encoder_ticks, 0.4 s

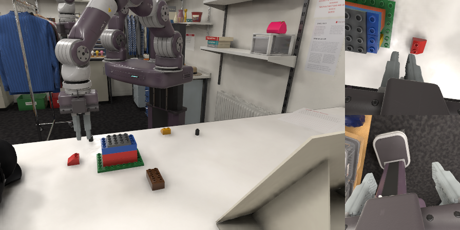R joints -4 -14 18 123 0 53 4, 306 -171 270, 0 0 -100, 0 -100 0, 94. L joints 11 46 13 77 0 45 48, 533 283 86, -1 0 -100, 86 -52 0, 14. Torso joints 846. Base. Camera 827 843 364, -73 -59 -34, -64 77 3
2001,1889,2250,3445,2048,2656,2096,94,2176,2572,2192,2923,2047,2555,2591,14,846,0,0,2048

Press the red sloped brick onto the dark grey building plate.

2001,1888,2250,3446,2048,2656,2095,94,2146,2621,2187,2878,2049,2551,2622,14,847,0,0,2048
